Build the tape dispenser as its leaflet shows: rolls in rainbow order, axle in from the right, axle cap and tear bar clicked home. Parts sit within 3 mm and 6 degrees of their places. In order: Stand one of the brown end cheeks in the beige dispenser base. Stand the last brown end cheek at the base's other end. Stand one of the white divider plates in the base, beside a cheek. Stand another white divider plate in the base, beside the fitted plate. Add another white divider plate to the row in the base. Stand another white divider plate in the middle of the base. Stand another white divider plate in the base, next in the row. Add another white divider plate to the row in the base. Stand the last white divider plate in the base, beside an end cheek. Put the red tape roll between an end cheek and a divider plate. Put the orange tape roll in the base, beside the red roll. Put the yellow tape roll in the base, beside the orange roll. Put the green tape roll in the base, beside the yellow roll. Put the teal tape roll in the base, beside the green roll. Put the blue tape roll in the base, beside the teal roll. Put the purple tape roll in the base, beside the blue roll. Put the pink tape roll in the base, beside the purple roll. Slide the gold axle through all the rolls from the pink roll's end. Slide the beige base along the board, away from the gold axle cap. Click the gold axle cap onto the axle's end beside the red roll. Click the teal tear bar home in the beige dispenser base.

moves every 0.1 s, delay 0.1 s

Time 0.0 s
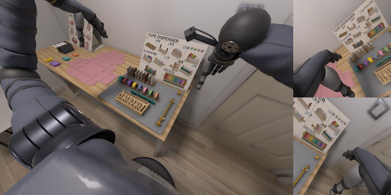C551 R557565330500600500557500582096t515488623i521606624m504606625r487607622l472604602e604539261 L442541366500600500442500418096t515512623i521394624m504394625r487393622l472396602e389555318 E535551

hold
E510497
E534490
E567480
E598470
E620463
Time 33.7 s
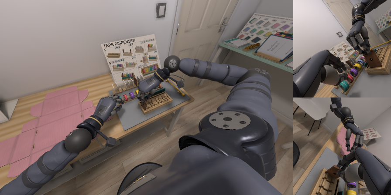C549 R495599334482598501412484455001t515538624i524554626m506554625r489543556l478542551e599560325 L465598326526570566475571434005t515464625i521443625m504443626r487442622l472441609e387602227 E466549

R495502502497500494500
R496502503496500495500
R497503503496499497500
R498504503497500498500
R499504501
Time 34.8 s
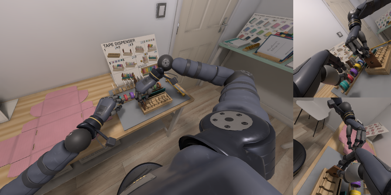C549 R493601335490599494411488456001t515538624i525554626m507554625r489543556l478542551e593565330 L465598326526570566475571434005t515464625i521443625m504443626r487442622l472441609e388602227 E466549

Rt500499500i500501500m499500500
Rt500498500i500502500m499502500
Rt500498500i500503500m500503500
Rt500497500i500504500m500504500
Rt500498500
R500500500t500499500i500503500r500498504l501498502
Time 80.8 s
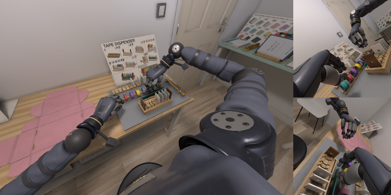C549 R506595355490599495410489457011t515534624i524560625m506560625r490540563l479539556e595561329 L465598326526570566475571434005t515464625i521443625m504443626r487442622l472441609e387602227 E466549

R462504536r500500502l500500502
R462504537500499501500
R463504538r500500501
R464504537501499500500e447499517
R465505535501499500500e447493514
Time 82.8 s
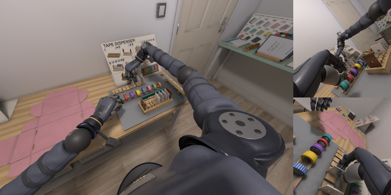C549 R473607389489599494413488453001t515538624i524554626m506554626r490540566l478539559e547570347 L465598326526570566475571434005t515464625i521443625m504443626r487442622l472441609e387602227 E466549

Rt500505498i499498498m500498498
Rt501512496i499496498m499496497r500500497l501500498
R500498500t502517493i498493497m499494496
R500487499r500500497l501501497
R502475496i498491496m500492496r500500497
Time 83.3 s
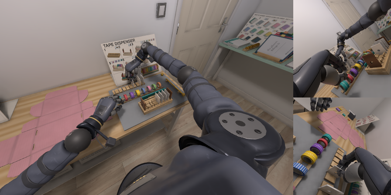C549 R473605388489599494413488453000t515540624i523553626m506553625r490540563l479540557e547569347 L465598326526570566475571434005t515464625i521443625m504443626r487442622l472441609e387602227 E466549

R510471483501501500500r500500497l500500498
R520474468502503500500r500500497l500500498
R529481460502503500500i498492497r500500497l500500498e558498487
R534488457502502501500e559495483
R536495457503501502500r500501497l500501498
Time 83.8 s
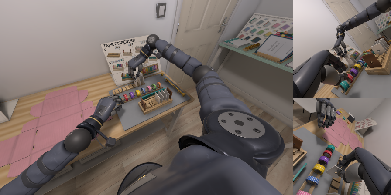C549 R484593372489599499411489456000t516540623i523553625m507553625r490540559l479540554e571567342 L465598326526570566475571434005t515464625i521443625m504443626r487442622l472441609e387602227 E466549

R537499458503500502500
R536501460503500501500
R533502461503500500500r499501499l500501498
R526504465502500498500
R518505469501500496500
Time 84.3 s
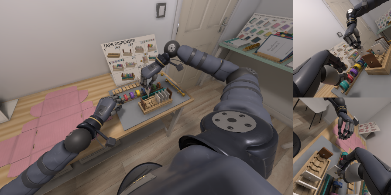C549 R502593351488599506411492456000t516540624i523553625m507553625r490541556l478542551e597560327 L465598326526570566475571434005t515464625i521443625m504443626r487442622l472441609e387602227 E466549

R512505474501500494500r500502499
R509505479501500494500
R505503487
hold
hold
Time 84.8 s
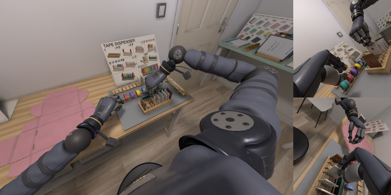C549 R507595341495600508410499456000t516540624i523553625m507553625r490543556l478542551e602556323 L465598326526570566475571434005t515464625i521443625m504443626r487442622l472441609e387602227 E466549

hold
R499501501497497499500
R498502501496495499500
R497502501497496499500
hold
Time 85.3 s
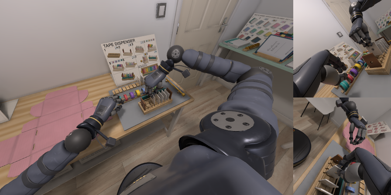C549 R506596342496600504412498452000t516540624i523553625m507553625r490543556l478542551e600558324 L465598326526570566475571434005t515464625i521443625m504443626r487442622l472441609e387602227 E466549

hold
hold
hold
hold
R500501500500499500500
R501502500
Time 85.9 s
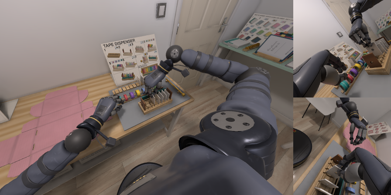C549 R506596342497600503413498450000t516540624i523553625m507553625r490543556l478542551e599559325 L465598326526570566475571434005t515464625i521443625m504443626r487442622l472441609e387602227 E466549

R501504500
R500504500
R500504500
R501504499
R501504498502500500500
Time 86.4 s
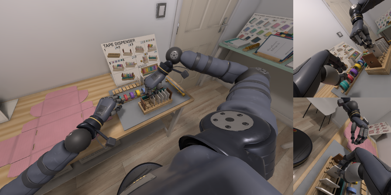C549 R506598342497600503413498450000t516540624i523553625m507553625r490543556l478542551e600559325 L465598326526570566475571434005t515464625i521443625m504443626r487442622l472441609e387602227 E466549

R500502497503500501500
R499501497502500502500
R500503498502500502500
R502504499501500502500
R505502499498500503500
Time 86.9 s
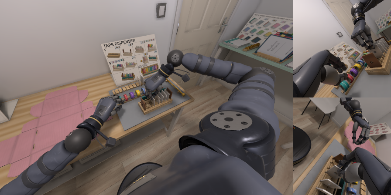C549 R507600341494600507413498450000t516540624i523553625m507553625r490543556l478542551e602557323 L465598326526570566475571434005t515464625i521443625m504443626r487442622l472441609e387602227 E466549

R505501500496500504500
R504501503494500504500
R502502505493500503500
R500503506493500500500
R498504505494500498500
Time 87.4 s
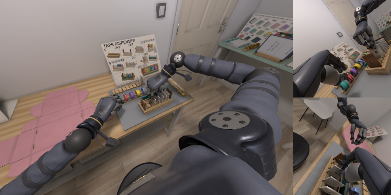C549 R508601342489599496414488451000t516540624i523553625m507553625r490543556l478542551e602557322 L465598326526570566475571434005t515464625i521443625m504443626r487442622l472441609e387602227 E466549

R498504503496500498500
R499505501
hold
R500501500
hold
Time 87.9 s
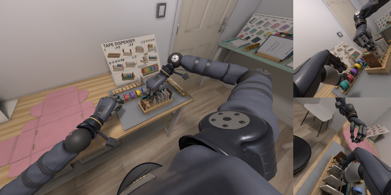C549 R508603343490599492413488452000t516540623i523553625m507553625r490543556l478542551e601559324 L465598326526570566475571434005t515464625i521443625m504443626r487442622l472441609e387602227 E466549

hold
Rt501510497i499494498m499495498
Rt500503499i500498499m500499499
Rt500499500i500501500m500501500
Rt500498500i500503500m500502500
Rm500502500
hold
R500498500
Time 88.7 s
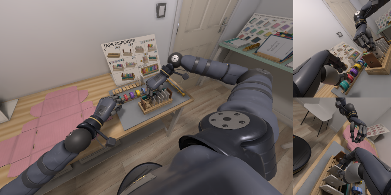C549 R508603343490599492413488452003t515537624i524556625m507555625r490543556l478542551e601559324 L465598326526570566475571434005t515464625i521443625m504443626r487442622l472441609e387602227 E466549

R500488500i500502500m500502500r500498504l500498503
R498479503t500497500i500504500m500505500r500499504
R493481515i500504500r500498507l501498506
R487489528l500500504e479510518
R482497539500500500500t500498500r500500504l501500502
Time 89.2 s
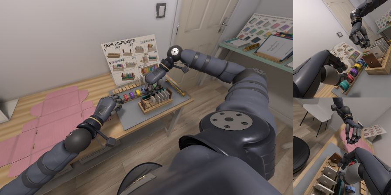C549 R505596350490599492413488452010t515535624i524560625m507560625r490541562l478540556e596561329 L465598326526570566475571434005t515464625i521443625m504443626r487442622l472441609e387602227 E466549

R479501545r500500502l500500502
R478504547501501500500r500500502
R478504547
R479503547t500500501r500500502l500500501
R479503547501501500500
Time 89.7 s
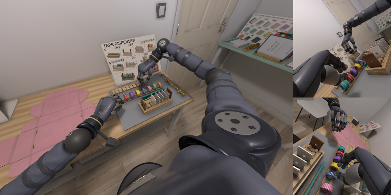C549 R493597375490599492413487452012t515533624i524560625m507560625r490541565l478540558e573568341 L465598326526570566475571434005t515464625i521443625m504443626r487442622l472441609e387602227 E466549

R479504546l501500501e453495516
R480506541e452491514
R486512530
R492518519l500499501
R497520510
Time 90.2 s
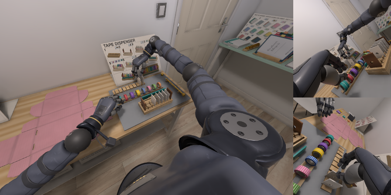C549 R485602394490599493413487453012t515534625i524560625m507560625r490541566l479539559e550566347 L465598326526570566475571434005t515464625i521443625m504443626r487442622l472441609e388602227 E466549

R499518503
R500511500
hold
hold
hold
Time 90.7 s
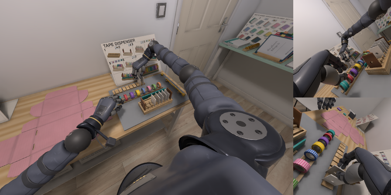C549 R484607395490599493413488453012t515534625i524560625m507560625r490541566l479539560e549568347 L465598326526570566475571434005t515464625i521443625m504443626r487442622l472441609e387602227 E466549

R501500499501501500500
R501499499501501501500t500505500i500496500m499496500
Rt500506500i500495500
Rt500506500i500495500m500496501
Rt500506500i500494500m500496501
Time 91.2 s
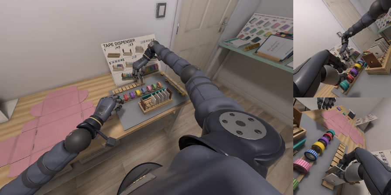C549 R484607395489599494412488454002t515539625i524556626m506557625r490541566l479539560e551569347 L465598326526570566475571434005t515464625i521443625m504443626r487442622l472441609e387602227 E466549

R500498500i500494500m500495500
R501487499t500504499i500498499m500498499
R502475496t501512495i498496497m500496497r500500498l500501498
R509471482501501500500t502519492i498494496m499494496r500500497l501500497
R517474466502502499500t502519492i498492497m499492496l501501497e548497491
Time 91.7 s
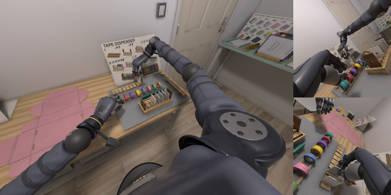C549 R486598392489599495412488454000t515541624i524554625m506555625r490541565l479539558e557567346 L465598326526570566475571434005t515464625i521443625m504443626r487442622l472441609e388602227 E466549

R521482455502502500500i498491497r500500497l501501497e556498485
R520489449502501501500m500492496r500500497e556497480
R516495446503501502500r500500497l500500498e552497477
R513499445503501502500r500500497l500500498e546495476
R512501446503500501500e541490476
